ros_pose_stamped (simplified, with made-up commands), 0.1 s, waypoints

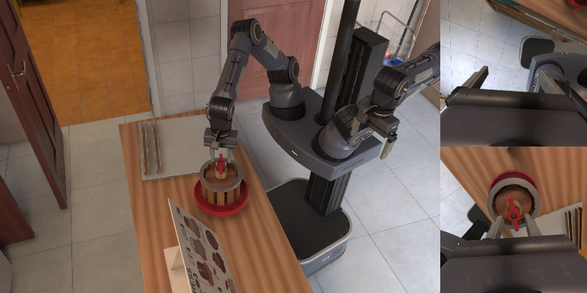R 507 35 229, 0 0 -100, 78 -63 0, 47. L 180 360 404, 0 0 -100, 0 -100 0, 110. Base. Camera 1014 874 1233, -37 -62 -69, -85 52 0
right_pose: {position: {x: 0.5072, y: 0.0352, z: 0.2294}, orientation: {x: 0.902, y: 0.432, z: 0.001, w: 0.001}}
right_gripper: {position: 0.0468}
left_pose: {position: {x: 0.1804, y: 0.3604, z: 0.4041}, orientation: {x: 1.000, y: 0.000, z: 0.002, w: 0.002}}
left_gripper: {position: 0.1100}
base: {forward: 0.0000, left: 0.0000, turn_left: 0.000}

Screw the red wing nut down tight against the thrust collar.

right_pose: {position: {x: 0.5073, y: 0.0342, z: 0.2137}, orientation: {x: 0.902, y: 0.432, z: 0.000, w: 0.001}}
left_pose: {position: {x: 0.1803, y: 0.3608, z: 0.4039}, orientation: {x: 1.000, y: 0.000, z: -0.001, w: 0.000}}
base: {forward: 0.0007, left: 0.0005, turn_left: 0.000}
